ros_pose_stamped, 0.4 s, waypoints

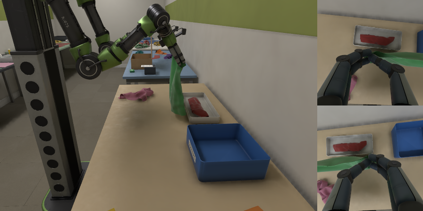R 595 -125 331, 49 0 -87, 0 -100 0, 0, tips 0 -7 145, 12 4 147, -12 6 146. L 595 111 330, 49 0 -87, 0 -100 0, 0, tips 0 4 141, 12 -5 143, -12 -6 144. Base. Camera 442 -1074 524, 5 91 -40, 100 -5 0
right_pose: {position: {x: 0.5952, y: -0.1251, z: 0.3306}, orientation: {x: 0.967, y: -0.001, z: 0.254, w: 0.001}}
right_gripper: {position: 0.0000}
right_thumb: {thumb_x: 0.0000, thumb_y: -0.0066, thumb_z: 0.1452}
right_index: {index_x: 0.0115, index_y: 0.0044, index_z: 0.1466}
right_middle: {middle_x: -0.0115, middle_y: 0.0056, middle_z: 0.1464}
left_pose: {position: {x: 0.5954, y: 0.1110, z: 0.3301}, orientation: {x: 0.968, y: 0.000, z: 0.252, w: 0.001}}
left_gripper: {position: 0.0000}
left_thumb: {thumb_x: 0.0000, thumb_y: 0.0042, thumb_z: 0.1409}
left_index: {index_x: 0.0115, index_y: -0.0051, index_z: 0.1434}
left_middle: {middle_x: -0.0115, middle_y: -0.0059, middle_z: 0.1441}
base: {forward: 0.0000, left: 0.0000, turn_left: 0.000}

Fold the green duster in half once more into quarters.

right_pose: {position: {x: 0.5962, y: -0.1247, z: 0.3371}, orientation: {x: 0.965, y: 0.002, z: 0.261, w: -0.001}}
right_thumb: {thumb_x: 0.0000, thumb_y: 0.0211, thumb_z: 0.1280}
right_index: {index_x: 0.0115, index_y: -0.0169, index_z: 0.1344}
right_middle: {middle_x: -0.0115, middle_y: -0.0164, middle_z: 0.1348}
left_pose: {position: {x: 0.5961, y: 0.1108, z: 0.3364}, orientation: {x: 0.966, y: 0.000, z: 0.259, w: -0.001}}
left_thumb: {thumb_x: 0.0000, thumb_y: -0.0122, thumb_z: 0.1316}
left_index: {index_x: 0.0115, index_y: 0.0088, index_z: 0.1363}
left_middle: {middle_x: -0.0115, middle_y: 0.0091, middle_z: 0.1367}
